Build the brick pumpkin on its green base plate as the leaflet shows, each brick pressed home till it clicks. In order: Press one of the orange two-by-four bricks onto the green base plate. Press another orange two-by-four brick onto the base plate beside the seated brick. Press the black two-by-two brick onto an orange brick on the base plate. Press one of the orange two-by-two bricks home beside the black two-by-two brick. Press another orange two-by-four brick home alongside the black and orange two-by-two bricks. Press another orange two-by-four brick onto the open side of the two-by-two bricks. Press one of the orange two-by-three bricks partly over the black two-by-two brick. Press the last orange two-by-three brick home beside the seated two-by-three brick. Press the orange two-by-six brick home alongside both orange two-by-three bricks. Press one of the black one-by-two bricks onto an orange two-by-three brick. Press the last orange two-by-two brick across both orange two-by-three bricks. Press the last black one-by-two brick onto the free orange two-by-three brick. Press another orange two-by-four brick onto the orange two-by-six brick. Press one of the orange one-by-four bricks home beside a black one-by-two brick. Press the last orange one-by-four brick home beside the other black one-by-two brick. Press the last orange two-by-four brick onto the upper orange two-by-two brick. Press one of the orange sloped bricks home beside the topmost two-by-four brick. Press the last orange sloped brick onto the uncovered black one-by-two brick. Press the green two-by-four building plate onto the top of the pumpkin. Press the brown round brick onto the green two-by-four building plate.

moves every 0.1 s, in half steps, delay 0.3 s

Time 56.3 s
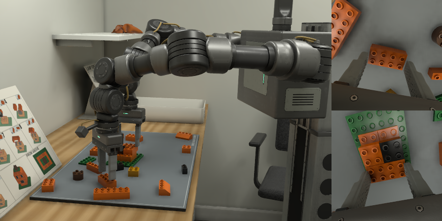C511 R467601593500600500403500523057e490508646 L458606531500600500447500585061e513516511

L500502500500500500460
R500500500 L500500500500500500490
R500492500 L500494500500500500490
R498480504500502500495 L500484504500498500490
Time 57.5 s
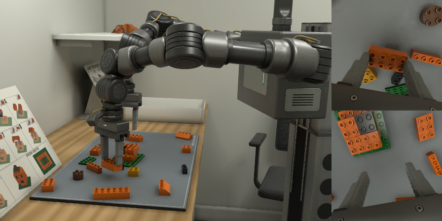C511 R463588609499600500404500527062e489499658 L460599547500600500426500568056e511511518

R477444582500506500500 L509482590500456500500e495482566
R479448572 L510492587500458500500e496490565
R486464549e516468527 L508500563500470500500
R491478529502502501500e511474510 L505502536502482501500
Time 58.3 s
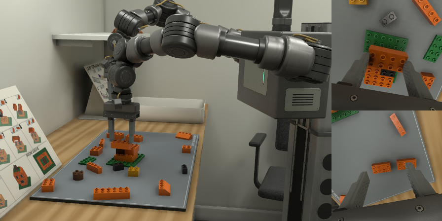C511 R455569635500600500406500533062e495484681 L464594577500600500403500524056e509506540

hold
L504502497499500502500
L508506497
L507516499
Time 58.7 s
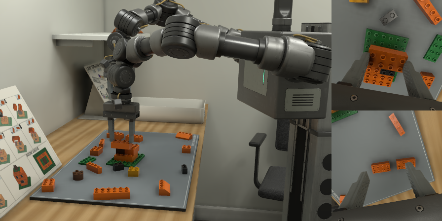C511 R455569636500600500406500533062e495484681 L464593577501600500403500524056e509506540

L504526502
L501530503
L500524504
L501514503
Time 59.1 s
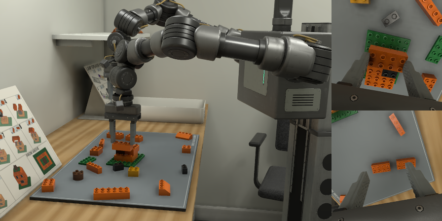C511 R455569635500600500406500533062e495484681 L465596577500600500403500524056e509508539

L502508501
hold
L502502501
L499500502
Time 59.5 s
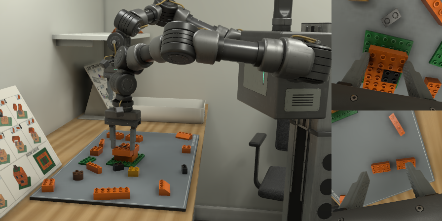C511 R455569635500600500406500533062e495484681 L465600578500600500403500524056e508510539

L497500501
L500502500
L503506499
L503518499
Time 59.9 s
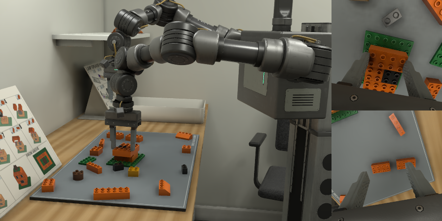C511 R455569635500600500406500533062e495484681 L465600578500600500403500524056e508511539

L503532499
L503532499
hold
L503518499
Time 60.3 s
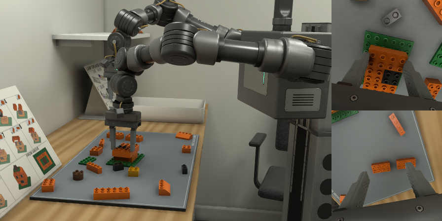C511 R455569635500600500406500533062e495484681 L464601578499600500403499523056e508511539

L503504499
L503500499
hold
hold
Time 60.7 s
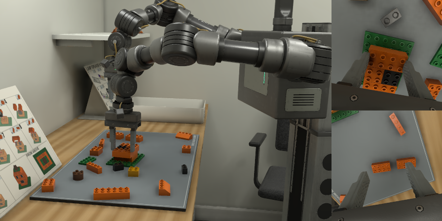C511 R455569636499600500406500533062e495484681 L464601578499600500403499523056e508512540

hold
L500500500
hold
L500500500498500499510
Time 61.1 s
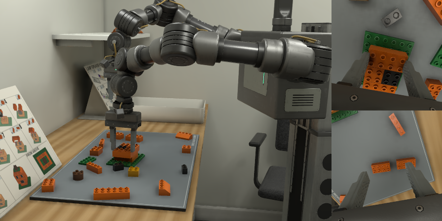C511 R455569635500600500406500533062e495484681 L465601578500600500403500524056e508511539

hold
hold
hold
L500496500
L500486500
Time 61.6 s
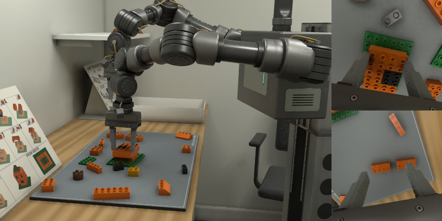C511 R455569635500600500406500533062e495484681 L465601578500600499403500524062e508511540

L503480484500496500463
L509484453500490500500
L515492416502484501500
L520500386502480501500
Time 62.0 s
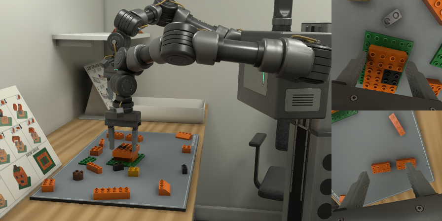C511 R455569635500600500406500533062e495484681 L465600578500600499403500524066e508511540

L522504369500476500500e526494379
L523504367501474498500e532492389
L523504365501474498500
L524504368500476500500
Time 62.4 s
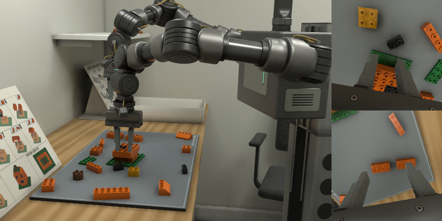C511 R455569636500600500406500533062e495484681 L467598563499600500401499514029e510509524

L524504363498474499500
L525506366498474499500
L525506366500474500500
L524506368500476500500e554502423
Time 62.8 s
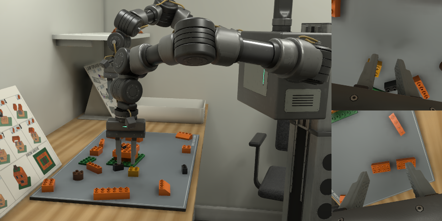C511 R455569636500600500406500533062e495484681 L472599536500600500400500496029e518508501

L524506363500476500500e551500433
L523504365500476500500
L523506367500474500500
L523506367498474499500
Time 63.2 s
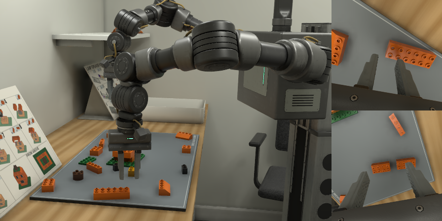C511 R455569635500600500406500533062e495484681 L476600509500600500402500478029e528510484

L525506366498474499500
L524504368498476499500
L523504365500474500500
L523504365500474500500e508510493
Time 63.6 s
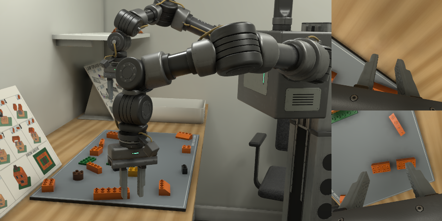C511 R455569635500600500406500533062e495484681 L481601481500600500408500461029e538511473

L522504378499476502500
L517502393497480501500
L512502422498486499500
L508502451498492499500
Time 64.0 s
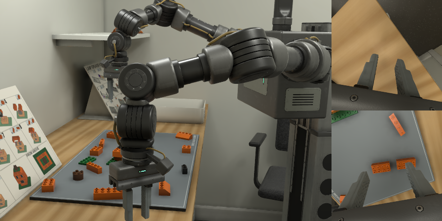C511 R455569635500600500406500533062e495484681 L486603454501600501416501446029e542514469

L503502475
hold
L501500498500498500500
L500498500
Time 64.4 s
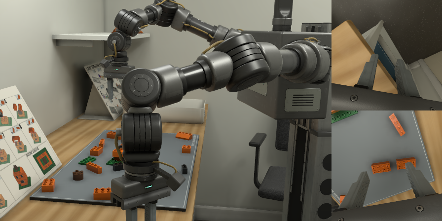C511 R455569635500600500406500533062e495484681 L489603437500600501422501437029e539518471

hold
B500500499
B500500492
B500500479
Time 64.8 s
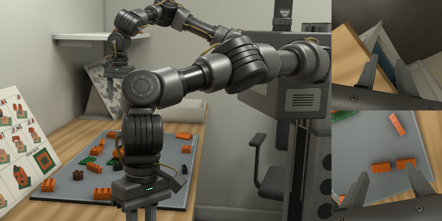C511 R455569635500600500406500533062e495484681 L489603436500600500423500436029e538519472

R501500503 L498498504 B500500464
R499500506 B500500451
L497498507 B500500440
R500500504 B500500432
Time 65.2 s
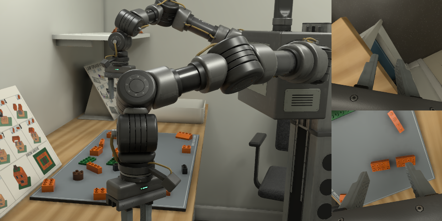C511 R456569639500600500406499535062e497484683 L485603439500600501422501438029e534519474

L499498502 B500500428
R502500501 L500498500 B500500427
B500500429
R502500501 B500500435
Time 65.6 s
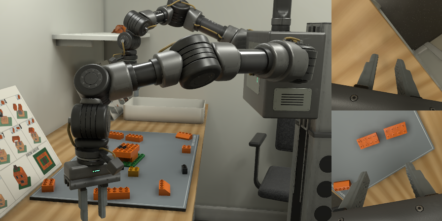C511 R463569665500600500414500551062e511484702 L457603463500600500412500452029e512519489

B500500441
R501498498 B500500452
L502500496 B500500466
R499498497 B500500481
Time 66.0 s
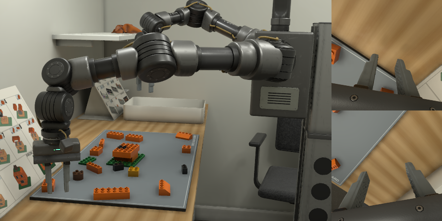C511 R478569695500600500426500567062e533484720 L430603498501600500404501472029e489519512

R498498495 L501502494
L501502494
R499500497
hold
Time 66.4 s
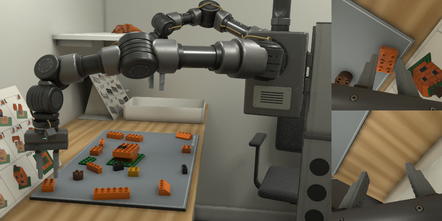C511 R489569709500600500434500575062e546484728 L419603518501600500402500482029e480519525

hold
hold
hold
hold
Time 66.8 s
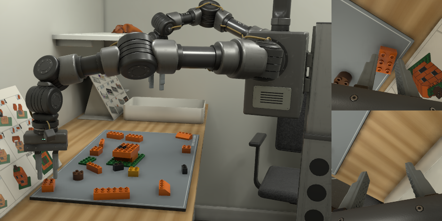C511 R488569708500600500434500575062e545484728 L419603518500600500402500482029e480519525

L498504510500502500500
L495508520500504500500
L496514518
L498518508
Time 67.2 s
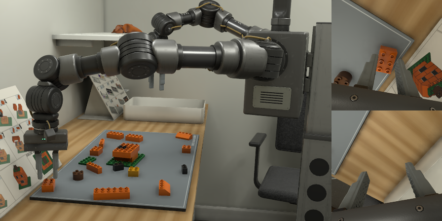C511 R488569708500600500434500575062e545484728 L419603518500600500402500482029e480519525

L500520500
L500516500500500500470
L500508500
hold
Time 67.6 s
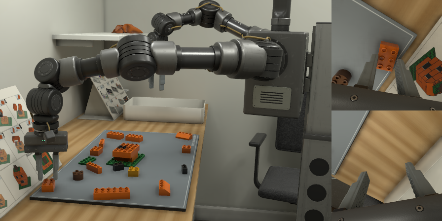C511 R488569708500600500434500575062e545484728 L419606520501600500401501484029e479521527

hold
hold
L500494500
L503484504
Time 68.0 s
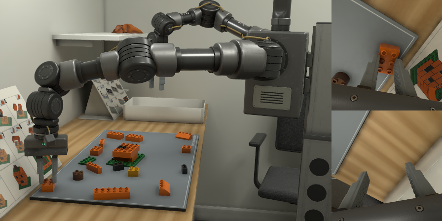C511 R488569708500600500434500575062e545484728 L419608520500600500401500484024e479522528

L514470522500504500500
L531460548500508500500
L550458577502512501500
L562460598502516501500
L569468607500518500500e515466474
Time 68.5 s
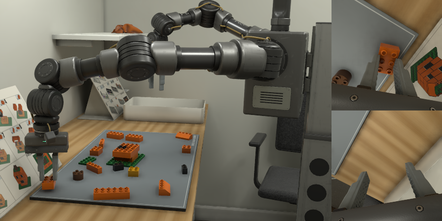C511 R488569708500600500434500575062e545484728 L419605522501600500401501485024e480519525

L571476613501518498500e508470493
L572478615501518498500e501464512
L572480615501518498500e495468524
L573486614501518498500e489476537
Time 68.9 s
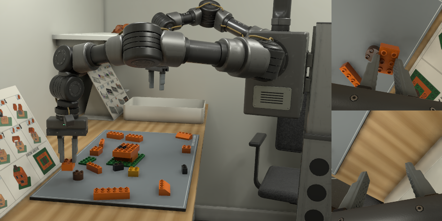C511 R488569708500600500434500575062e545484728 L431597539499600500400499495024e484511515

L573494614501518498500
L572498615501518498500
L571500613501518498500e483478569
L562502598501516498500e487474571
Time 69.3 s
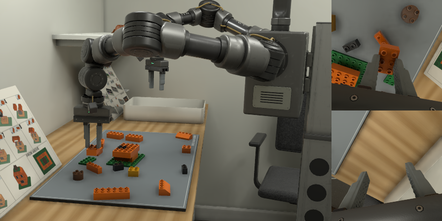C511 R488569708500600500434500575062e545484728 L447593565499600500400499509024e483504521

L553502580501512498500
L536504555501508498500
L520504532501506498500
L509502513
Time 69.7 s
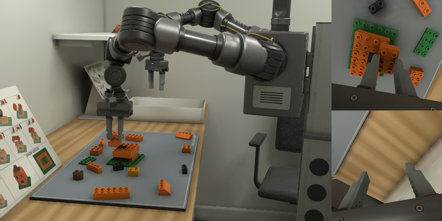C511 R488569708500600500434500575062e545484728 L460593586500600500402500521024e480500535

hold
hold
hold
L498504499
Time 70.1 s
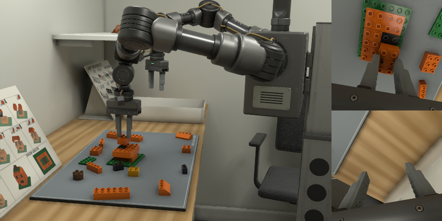C511 R488569708500600500434500575062e545484728 L464594592501600500403500524024e479501538

L499508497499500502500
L501510498
L500508500
hold
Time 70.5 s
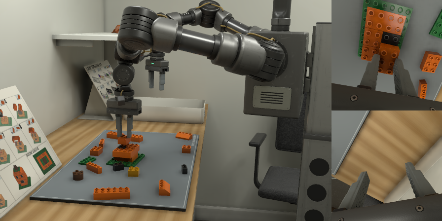C511 R488569708500600500434500575062e545484728 L464594592501600500403500524024e479501538

hold
hold
L501500498
L503502499
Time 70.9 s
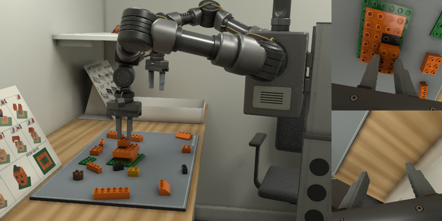C511 R488569708500600500434500575062e545484728 L464595592500600500403500524024e479502538

L502502501
hold
L500506500
L500520500
L500534500
L500536500
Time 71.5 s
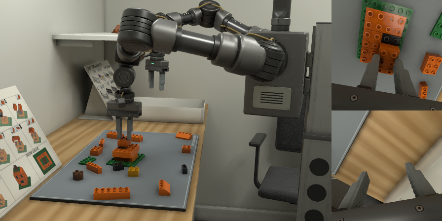C511 R488569708500600500434500575062e545484728 L464595592500600500403500524024e479502538

hold
L500518500
L500504500
L500500500
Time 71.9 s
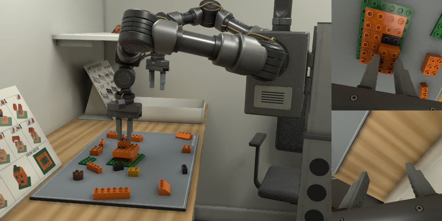C511 R489568708499600500434499575062e545484728 L464596592499600500403499524024e479503538

hold
hold
hold
hold
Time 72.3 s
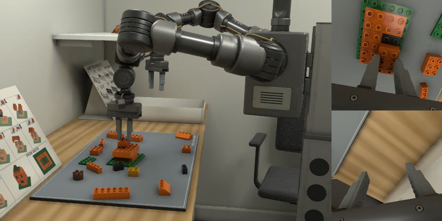C511 R488569708500600500434500575062e545484728 L464596592500600500403500524024e479503538

L500500500500500500510
hold
hold
hold
hold
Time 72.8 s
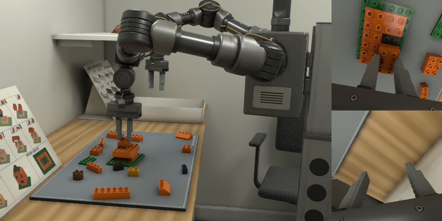C511 R488569708500600500434500575062e545484728 L464596592499600500403500524024e479503538

hold
L500494500
L500486500
L484482506500498500495
L457484515e498488528
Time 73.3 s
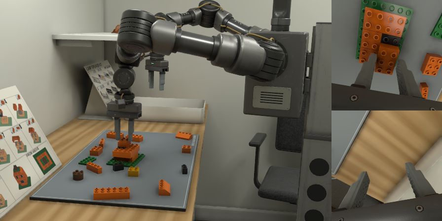C511 R488569708500600500434500575062e545484728 L464596592499600500403500524034e479503538

L428498526500496500500e494496550
L409516535500494500500
L409534535500494500500
L419544531500494500500
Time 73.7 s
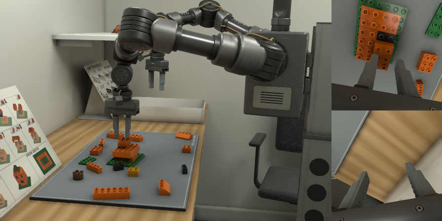C511 R488569708500600500434500575062e545484728 L461594593500600500403500523029e479501540

L439542522
L460530514
L479514508
L492506503
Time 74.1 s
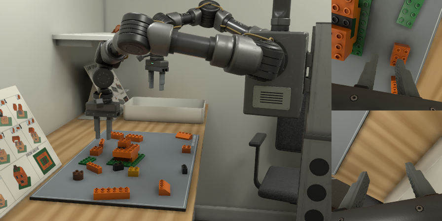C511 R488569708500600500434500575062e545484728 L441600601501600500402501519029e477508557

hold
hold
hold
L502512501500498500500
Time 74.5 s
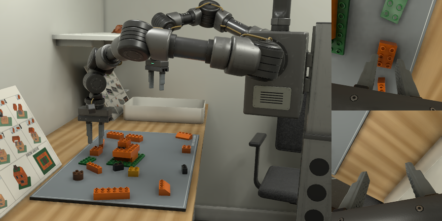C511 R488569708500600500434500575062e545484728 L437603602500600500402500519029e476510560

L504524500
L504528500
L501518498
L500508500
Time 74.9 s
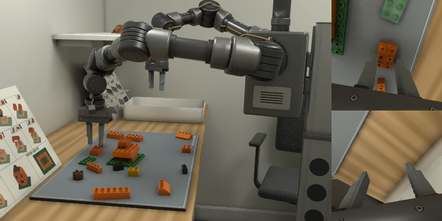C511 R488569708500600500434500575062e545484728 L438604602500600500402500518029e476511560

hold
L500502500500500500471
hold
hold
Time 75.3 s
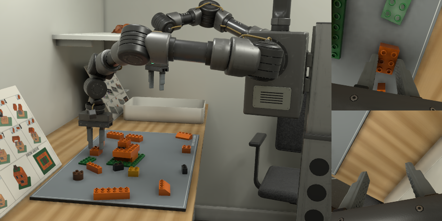C511 R488569708500600500434500575062e545484728 L438608602500600500402500518029e476513560

hold
L501498498
L501488498
L507470494
L519448483
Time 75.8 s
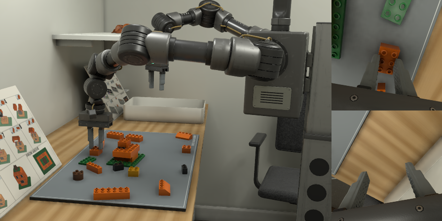C511 R488569708500600500434500575062e545484728 L438608602500600500402500518024e476513560

L531430471500502500500
L539418463e513436435
L548428454500504500500e515442430
L562454443501506498500e517460417
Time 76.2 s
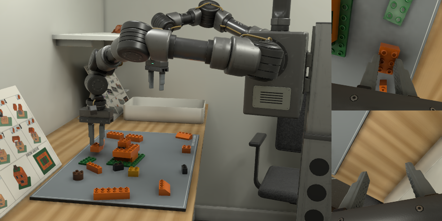C511 R488569708500600500434500575062e545484728 L439602601500600500402500518024e476509557

L569482437501506498500e517480411
L568498435501504498500
L556502447498504499500
L539504463
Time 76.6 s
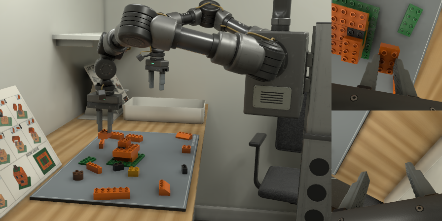C511 R488569708500600500434500575062e545484728 L449589592499600500402499520024e479499542

L521502483
hold
L501500498
hold
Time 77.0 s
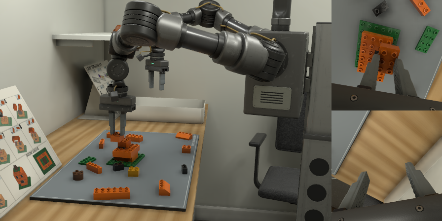C511 R488569708500600500434500575062e545484728 L460589581499600500403499523024e482498528

hold
L500514500
L499530502500502500500
L501534503
